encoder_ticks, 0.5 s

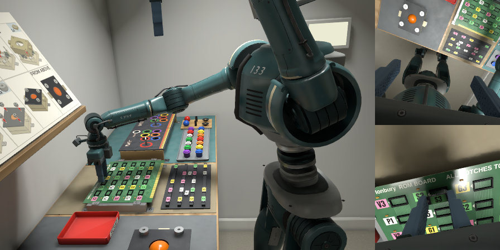R joints 65 21 -62 44 -119 85 -153, 611 -246 922, 0 1 -100, -14 -99 -1, 31. L joints 157 4 -117 69 -23 103 -125, 353 0 1438, 0 0 -100, 0 -100 0, 110. Torso joints 506. Base. Camera 339 830 1482, -5 -94 -34, -100 7 -7
2787,2289,1340,2549,699,3014,302,31,3829,2094,718,2829,1784,3215,630,110,506,0,0,2048

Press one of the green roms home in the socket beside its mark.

2775,2272,1336,2501,697,2974,282,15,3825,2091,717,2822,1783,3217,628,110,506,0,0,2048
